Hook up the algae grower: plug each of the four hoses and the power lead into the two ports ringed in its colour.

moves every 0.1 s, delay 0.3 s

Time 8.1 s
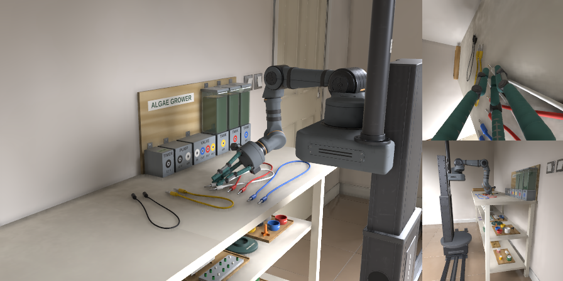C514 R504634635423543453473545585018e563543669

hold
R500499500
R500493500
R500486502500501500500
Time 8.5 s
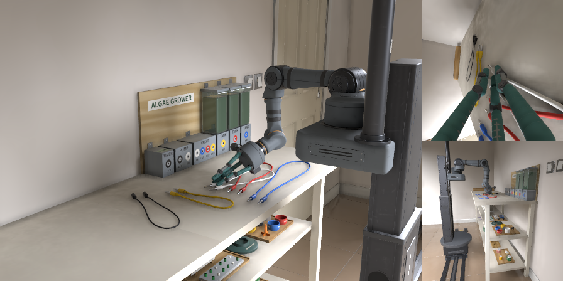C514 R504634635423543453474545585017e563543669

R500480511500506500500
R500478521500512500500
R500482532500518500500
R500488540500522501500
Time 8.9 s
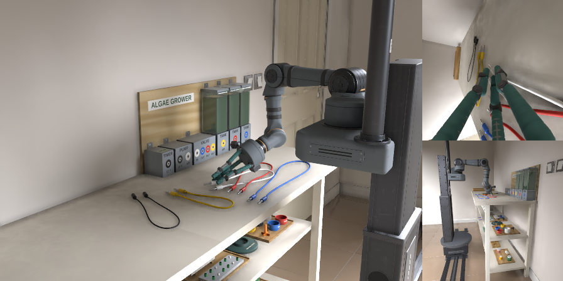C514 R504630636422543455476545586016e564537668

R500493543500524501500
R501496542500524500500
R501497539500524500500
R501497539500525501500
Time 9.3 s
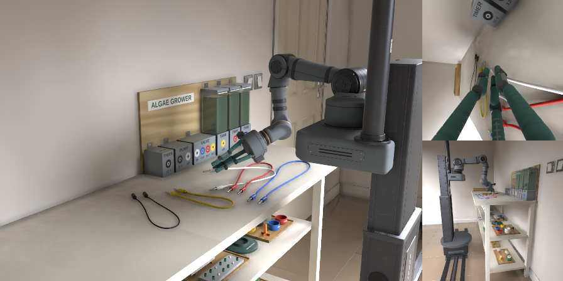C514 R504623651412543479501545589016e568531668

R500498540500525501500e491500484
R500499540500525500500
R499498539500523500500
R497499538500522500500
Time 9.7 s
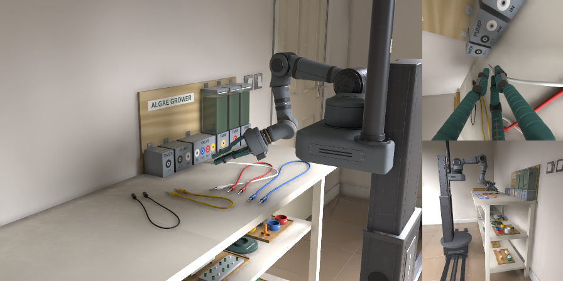C514 R504622669411544511532545583016e566531664

R494501535500519500500
R492502530500515500500
R491503522500511500500
R492503514500508500500
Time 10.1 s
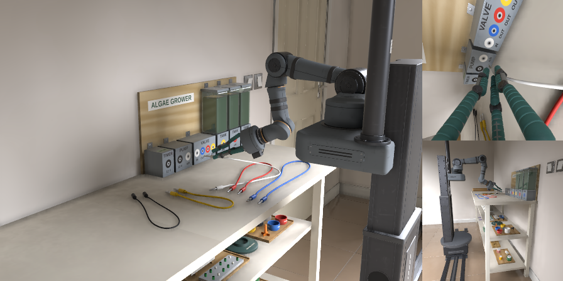C514 R503622686419544539557545568016e560530658

R494502506
hold
hold
hold
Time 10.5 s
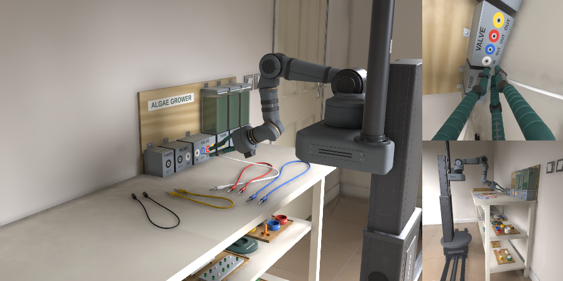C514 R500623694426544551567545559016e556531657

R496502501500501500500
R492503503
R490502505
R491501506
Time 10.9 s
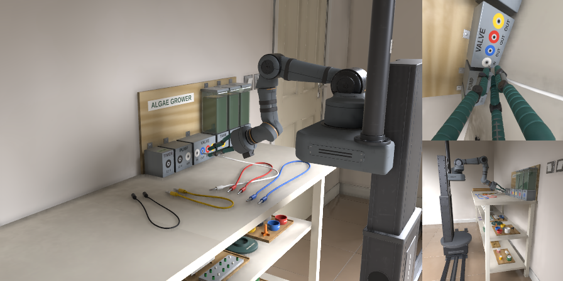C514 R500623694426544551567545559016e555531656

R492500506
R492500506
R490500507
R488499507
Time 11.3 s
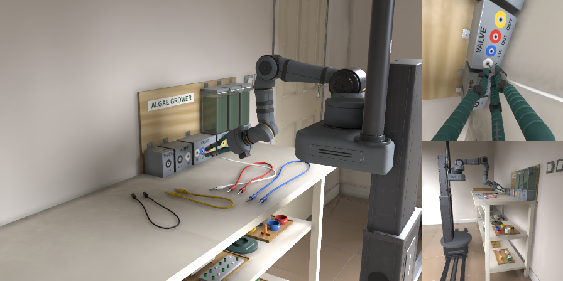C514 R495624696426544552568545558016e553532657

R486498508
R484497509
R481497511
R479497512
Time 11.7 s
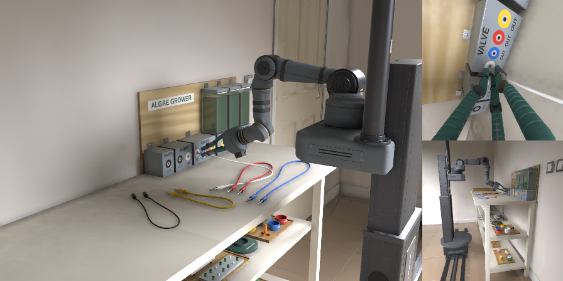C514 R492624699427544552568545558017e551532658

R478497513502500502500
R481496511
R482495509
hold
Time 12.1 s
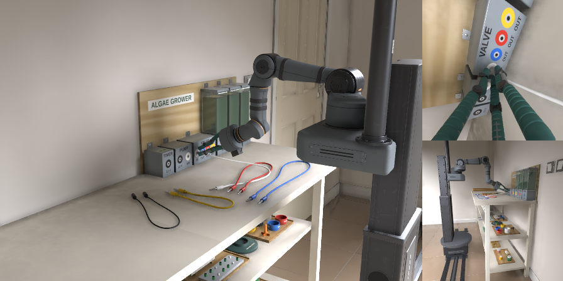C514 R488624702428546551569544557017e550531658

hold
R488496506
R494498503
R498498501
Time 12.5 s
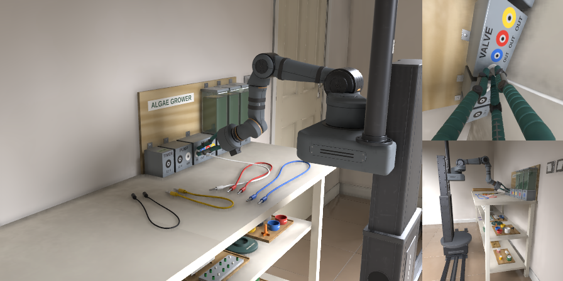C514 R488624702428547551570544557016e549531658

R501499499
hold
R501499499
hold
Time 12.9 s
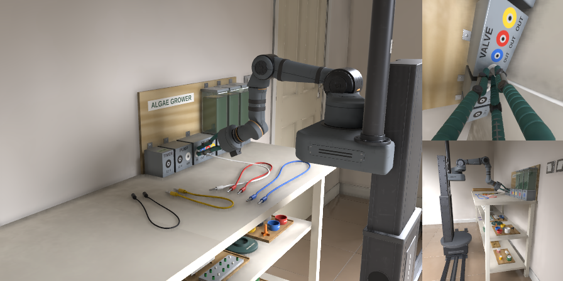C514 R488624702427545552568545558016e550532658

hold
R501499499500500500513
hold
hold
hold
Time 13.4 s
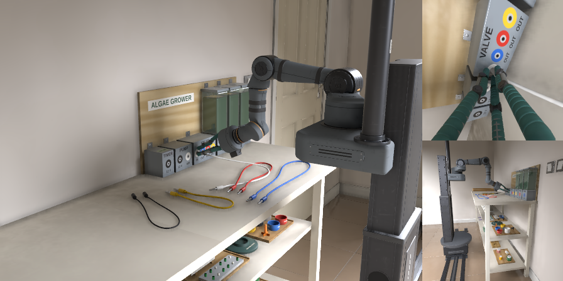C514 R488624702427544552568545558016e550533658

hold
hold
R502497499
R505490497
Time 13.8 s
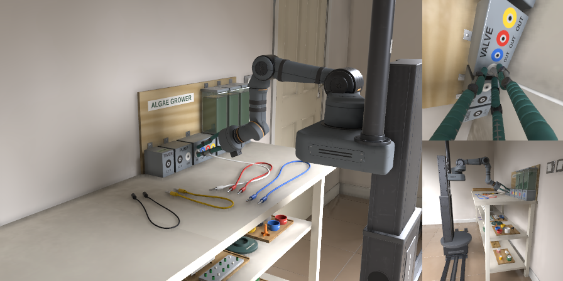C514 R488624701427544552568545558029e550532658

R509485492500498500500
R512482485500495500500
R517486473500489500500
R521492460500482500500
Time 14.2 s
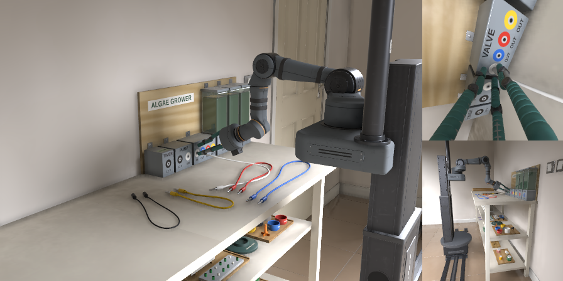C514 R490620700426544551567545559030e552529658

R524498452500477500500
R523502450500475500500
R522505451500474499500
R521506452500473499500
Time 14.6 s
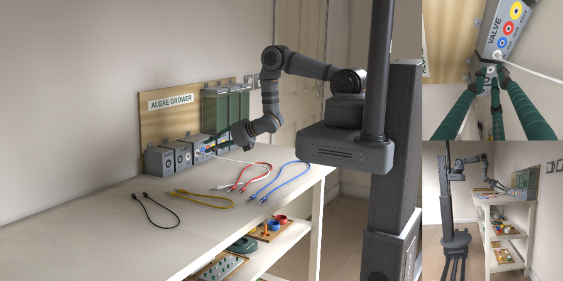C514 R499616684417544533553544573030e562524660

R521507453499472499500
R521507454499473499500
R521508453500474499500
R521510450500474499500
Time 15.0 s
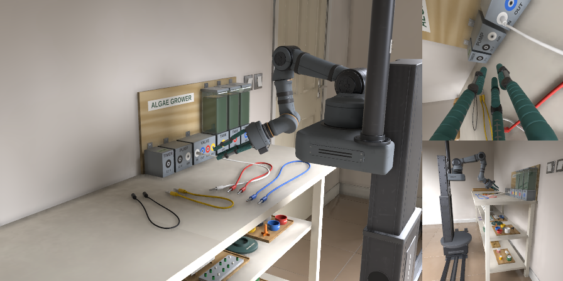C514 R508618664411545500522544587030e572525667

R519511453500476499500
R515512460500480500500
R510513468499485500500
R504512478499491499500
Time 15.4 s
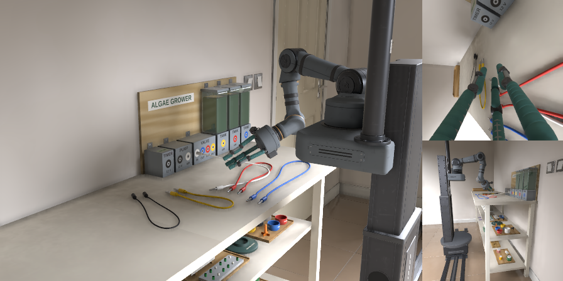C514 R517621644417546469491544589030e577528671

R501509488500495499500
R500505495
R500501499500499500500
hold
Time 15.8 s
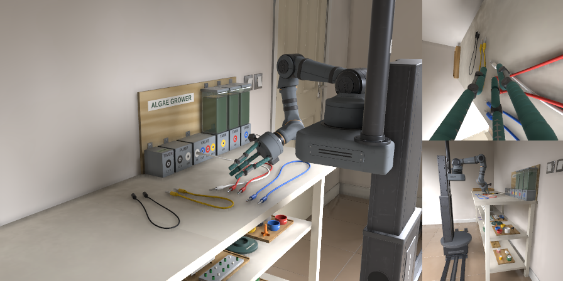C514 R520626634423546456477544587030e574533671

hold
R493501496
R485502491
R477506487500500501500
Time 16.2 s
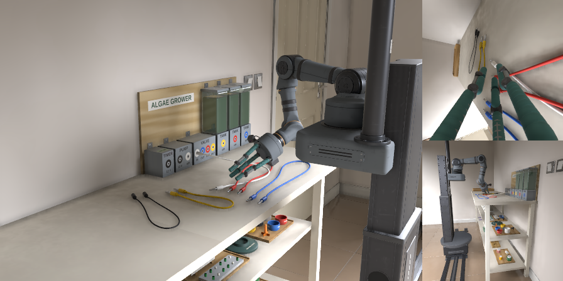C514 R520626634423546456476544587030e574533671

R475510486499500501500
R481513488499500501500
R489514494
R495511497
